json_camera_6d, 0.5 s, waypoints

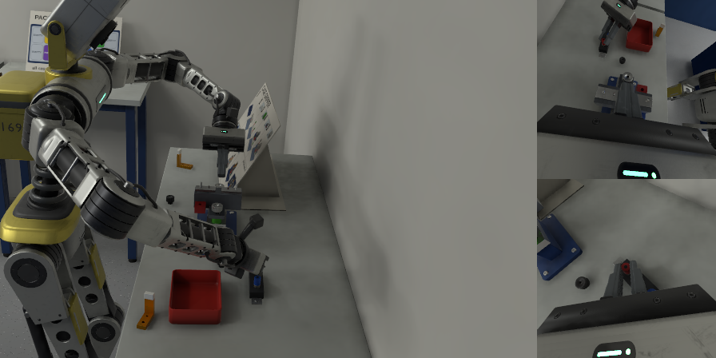R -31 203 1416, 33 33 89, 86 28 -42, 14. L -121 -18 1564, -3 90 -43, -100 -6 -6, 0. Base. Camera 821, 8 -90 -42
{"right": {"position": [-0.031, 0.203, 1.416], "rotation": [0.387, -0.902, 0.193, 0.863, 0.280, -0.422], "gripper": 0.014}, "left": {"position": [-0.121, -0.018, 1.564], "rotation": [0.085, -0.423, -0.902, -0.996, -0.061, -0.065], "gripper": 0.000}, "base": [0.000, 0.000, 0.000]}

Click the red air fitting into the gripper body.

{"right": {"position": [-0.044, 0.118, 1.404], "rotation": [0.301, -0.926, 0.228, 0.926, 0.227, -0.300], "gripper": 0.000}, "left": {"position": [-0.124, 0.004, 1.574], "rotation": [0.085, -0.423, -0.902, -0.996, -0.061, -0.065], "gripper": 0.000}, "base": [0.000, 0.000, 0.000]}
